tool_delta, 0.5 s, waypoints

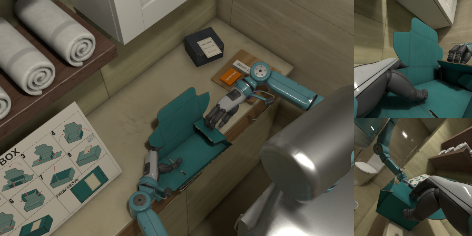R 88 1078 652, -43 82 -37, -68 -56 -47, 38, tips 15 19 124, 21 72 125, 5 73 125. L -61 1134 578, 66 49 57, 43 38 -82, 47, tips 27 -16 123, 21 -78 125, 4 -78 126. Base. Camera 2010, -3 84 54, 100 4 0

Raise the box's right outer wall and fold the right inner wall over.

R494502522508499489501t500500500i500502501m500501501 L487509509500496503512t467513495i500501500m500500500 B500500500
